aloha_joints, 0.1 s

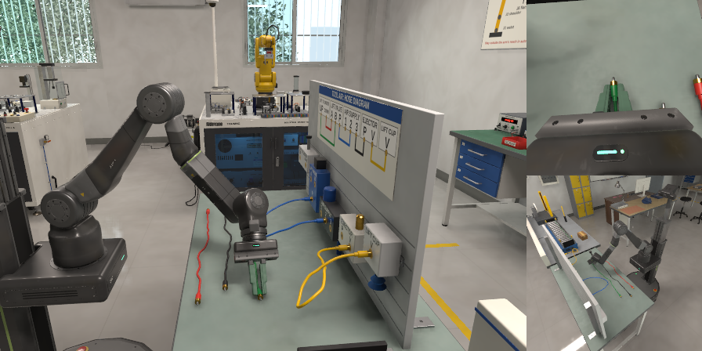R joints 12 52 86 -58 46 117, 604 -292 16, 4 -63 -77, -100 -7 0, 12. Torso joints 394. Base. Camera 542 -1084 570, 9 95 -31, 100 -9 0
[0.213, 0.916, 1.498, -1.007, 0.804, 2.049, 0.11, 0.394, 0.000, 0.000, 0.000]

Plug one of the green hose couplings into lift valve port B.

[0.212, 0.909, 1.497, -1.000, 0.809, 2.040, 0.00, 0.394, 0.000, 0.000, 0.000]
